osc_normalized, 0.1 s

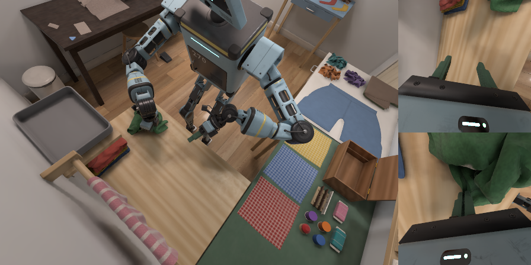R 500 -22 814, 0 1 -100, -92 -40 0, 3. L 435 213 942, 67 -32 -67, -71 -2 -70, 60. Base. Camera 775 399 1709, -44 -21 -87, -64 75 14

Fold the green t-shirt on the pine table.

[0.000, 0.008, 0.074, 0.000, 0.000, 0.000, 0.91, 0.000, 0.000, 0.000, 0.000, 0.000, 0.000, -0.09, 0.000, 0.000, 0.000]
